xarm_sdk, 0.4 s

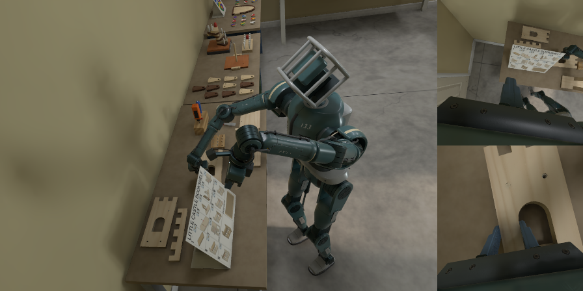R 529 -385 55, -17 -37 -91, -89 45 -2, 40. L 565 273 653, 33 -22 -92, -56 -83 -1, 0. Base. Camera 724 857 1386, -19 -71 -68, -90 41 -17
right.set_servo_cartesian([528.6, -384.5, 55.0, -178.6, -24.2, -117.6])
right.set_gripper_position(306)
left.set_servo_cartesian([565.2, 273.1, 653.0, -179.5, -23.3, -34.5])
left.set_gripper_position(0)
base.move(0.0, 0.0, 0.0)

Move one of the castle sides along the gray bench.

right.set_servo_cartesian([537.5, -392.8, 91.7, -173.6, -18.0, -140.3])
right.set_gripper_position(0)
left.set_servo_cartesian([564.8, 273.4, 653.0, -179.5, -23.3, -34.5])
